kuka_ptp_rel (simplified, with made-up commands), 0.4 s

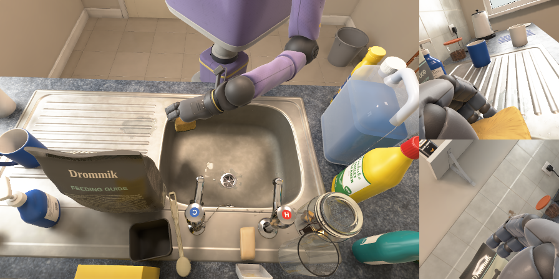R joints 13 22 -16 134 -126 47 -97, 407 -68 1285, 3 100 5, 100 -2 -8, 83, tips 17 -11 104, 26 92 107, 7 92 107. L joints 6 21 2 99 59 -65 -16, 455 250 983, 1 -46 -89, -93 33 -17, 39, tips 17 -12 106, 26 -67 106, 7 -67 106. Torso joints 509. Camera 685 590 1521, -36 -35 -86, -72 69 2

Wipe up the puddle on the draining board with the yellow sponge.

L: PTP_REL {A1 2.47, A2 -2.80, A3 -3.21, A4 -2.94, A5 -2.67, A6 2.06, A7 -0.08}
L: GRIP(27.2)
L: SET_thumb({thumb_x 0.0, thumb_y 1.5, thumb_z 0.4})
L: SET_index({index_x 0.0, index_y -2.2, index_z 0.7})
L: SET_middle({middle_x 0.0, middle_y -1.6, middle_z 0.2})
